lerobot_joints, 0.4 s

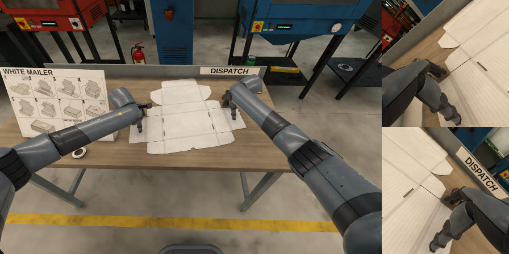R joints 48 26 -38 56 39 -58 18, 736 -198 823, -12 -2 -99, 98 17 -12, 96, tips 17 -13 122, 29 106 123, 6 110 124, -18 107 121. L joints 44 51 -60 86 39 -60 62, 661 241 822, -11 -2 -99, -98 -17 11, 96, tips 17 13 122, 29 -106 123, 6 -109 124, -18 -107 121. Torso joints 664. Base. Head 0 50. Camera 125 0 1415, 64 0 -76, 0 -100 0
{"right_j1.pos": 48.5, "right_j2.pos": 25.6, "right_j3.pos": -37.6, "right_j4.pos": 55.9, "right_j5.pos": 38.9, "right_j6.pos": -58.1, "right_j7.pos": 18.0, "right_grip.pos": 100, "right_thumb_x.pos": 16.9, "right_thumb_y.pos": -12.7, "right_thumb_z.pos": 121.9, "right_index_x.pos": 29.1, "right_index_y.pos": 106.0, "right_index_z.pos": 123.5, "right_middle_x.pos": 5.6, "right_middle_y.pos": 109.5, "right_middle_z.pos": 124.3, "right_ring_x.pos": -18.0, "right_ring_y.pos": 106.8, "right_ring_z.pos": 121.1, "left_j1.pos": 44.4, "left_j2.pos": 50.8, "left_j3.pos": -60.1, "left_j4.pos": 86.4, "left_j5.pos": 39.0, "left_j6.pos": -59.5, "left_j7.pos": 62.2, "left_grip.pos": 100, "left_thumb_x.pos": 16.9, "left_thumb_y.pos": 12.7, "left_thumb_z.pos": 122.0, "left_index_x.pos": 29.1, "left_index_y.pos": -106.0, "left_index_z.pos": 123.5, "left_middle_x.pos": 5.6, "left_middle_y.pos": -109.3, "left_middle_z.pos": 123.9, "left_ring_x.pos": -18.0, "left_ring_y.pos": -107.0, "left_ring_z.pos": 121.0, "t1.pos": 664.2, "forward.pos": 0.0, "left.pos": 0.0, "turn_left.pos": 0.0, "pan.pos": 0.0, "tilt.pos": 50.0}

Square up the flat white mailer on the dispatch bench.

{"right_j1.pos": 36.4, "right_j2.pos": 32.4, "right_j3.pos": -35.1, "right_j4.pos": 77.7, "right_j5.pos": 33.9, "right_j6.pos": -66.0, "right_j7.pos": 26.9, "right_grip.pos": 100, "right_thumb_x.pos": 16.8, "right_thumb_y.pos": -12.7, "right_thumb_z.pos": 121.9, "right_index_x.pos": 29.1, "right_index_y.pos": 105.9, "right_index_z.pos": 123.5, "right_middle_x.pos": 5.6, "right_middle_y.pos": 106.7, "right_middle_z.pos": 125.3, "right_ring_x.pos": -18.0, "right_ring_y.pos": 106.8, "right_ring_z.pos": 121.1, "left_j1.pos": 41.3, "left_j2.pos": 53.5, "left_j3.pos": -59.9, "left_j4.pos": 95.6, "left_j5.pos": 37.4, "left_j6.pos": -62.4, "left_j7.pos": 64.1, "left_grip.pos": 100, "left_thumb_x.pos": 16.8, "left_thumb_y.pos": 12.6, "left_thumb_z.pos": 122.0, "left_index_x.pos": 29.1, "left_index_y.pos": -106.0, "left_index_z.pos": 123.5, "left_middle_x.pos": 5.6, "left_middle_y.pos": -105.4, "left_middle_z.pos": 125.2, "left_ring_x.pos": -18.0, "left_ring_y.pos": -107.0, "left_ring_z.pos": 121.0, "t1.pos": 663.9, "forward.pos": 0.2, "left.pos": 0.0, "turn_left.pos": 0.0, "pan.pos": 0.0, "tilt.pos": 50.0}
